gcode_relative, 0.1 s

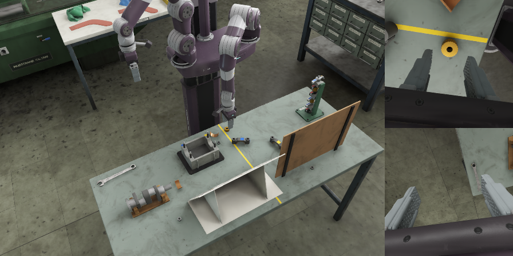R 112 -456 502, 0 0 -100, 99 -14 0, 94. L 241 -39 56, -1 1 -100, -100 3 1, 50. Base. Camera 1292 -694 1364, -63 26 -73, 45 89 -7

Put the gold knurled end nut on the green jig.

G4 P0
